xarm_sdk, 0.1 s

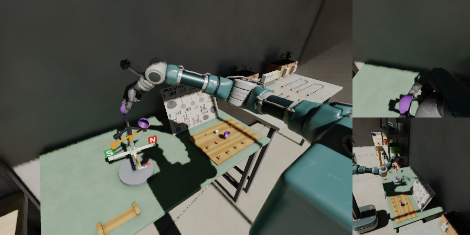R 696 95 326, -1 53 -85, 99 -14 -9, 23, tips 15 20 125, 15 71 126, 6 44 68, -10 42 60, -22 40 55. Base. Camera 88 270 683, 67 -49 -56, -58 -81 2
arm.set_servo_cartesian([696.1, 95.2, 326.5, -173.7, -31.6, 78.7])
arm.set_gripper_position(204)
arm.move_thumb(15.4, 19.7, 124.6)
arm.move_index(15.2, 71.1, 126.0)
arm.move_middle(6.3, 44.2, 67.6)
arm.move_ring(-9.8, 41.7, 60.2)
arm.move_little(-21.7, 40.1, 54.7)
base.move(0.0, 0.0, 0.0)

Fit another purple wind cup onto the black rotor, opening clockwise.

arm.set_servo_cartesian([695.5, 94.4, 321.8, -173.3, -31.3, 78.5])
arm.set_gripper_position(69)
arm.move_thumb(15.3, 24.8, 123.2)
arm.move_index(15.5, 66.0, 124.8)
arm.move_middle(6.3, 43.8, 68.0)
arm.move_ring(-9.9, 41.4, 60.4)
arm.move_little(-21.5, 40.1, 54.5)
